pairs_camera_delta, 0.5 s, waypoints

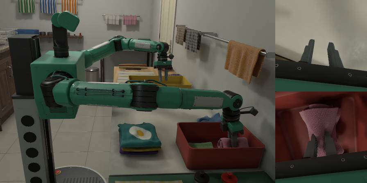R 419 226 1011, 20 91 36, 8 36 -93, 17. L 170 -81 1515, 5 99 10, -94 8 -35, 30. Base. Camera 610, 3 -94 -34

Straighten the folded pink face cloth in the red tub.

R: position x=-4 y=+19 z=+26 rotation rx=-0.1 ry=+0.0 rz=+0.0 grip=-6 | L: position x=+0 y=+0 z=+0 rotation rx=+0.0 ry=-0.2 rz=+0.0 | base forward=+0 left=+0 turn_left=+0.0
